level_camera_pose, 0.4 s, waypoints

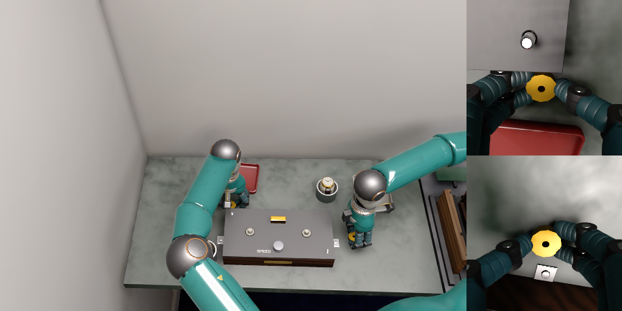R 266 1143 603, 0 100 -1, 23 -1 -97, 16, tips 0 -18 144, 12 16 146, -12 15 146. L -58 1147 708, 0 100 0, -100 0 6, 16, tips 0 16 144, 12 -17 146, -12 -16 146. Base. Camera 1963, -3 79 61, 100 4 0
R567786401500600499523499403016t500500500i500500500m500500500 L485787427500600500400500506016t500500500i500500500m500500500 B500500500

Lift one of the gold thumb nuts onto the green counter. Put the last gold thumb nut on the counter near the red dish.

R567787401500600499523499403001t500524488i500477490m500479491 L485787427500600500400500506001t500477488i500519492m500520491
